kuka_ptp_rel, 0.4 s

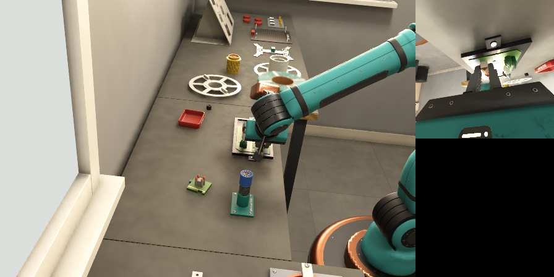R joints -25 -8 128 -40 75 118, 510 51 30, 13 -63 -77, 98 21 -1, 17. Camera 379 1153 685, 22 -83 -51, -95 -30 7

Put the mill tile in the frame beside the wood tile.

PTP_REL {A1 -0.13, A2 0.03, A3 -0.01, A4 -0.15, A5 0.09, A6 0.19}
GRIP(31.8)
